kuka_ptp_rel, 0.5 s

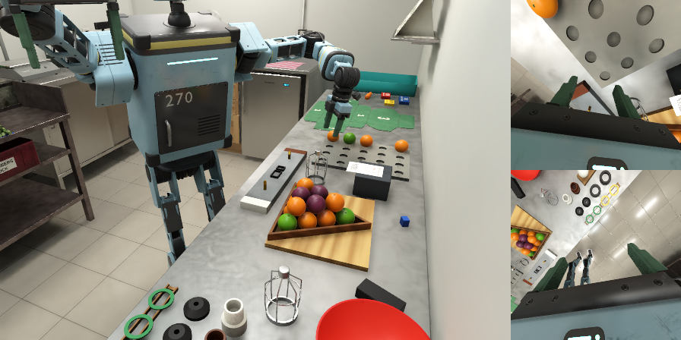R joints -39 147 74 47 109 -113 14, 529 -372 517, 9 0 -100, 0 -100 0, 110. L joints 61 96 -63 117 96 -83 94, 277 481 129, -14 -9 -99, 95 -29 -10, 66. Torso joints 504. Base. Camera 1134 -448 608, -73 49 -47, 56 83 0

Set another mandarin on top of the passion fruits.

R: PTP_REL {A1 -0.14, A2 0.03, A3 -0.03, A4 -0.06, A5 0.00, A6 0.05, A7 -0.04}
L: PTP_REL {A1 -1.60, A2 10.23, A3 -11.06, A4 -9.21, A5 4.52, A6 8.69, A7 -24.21}
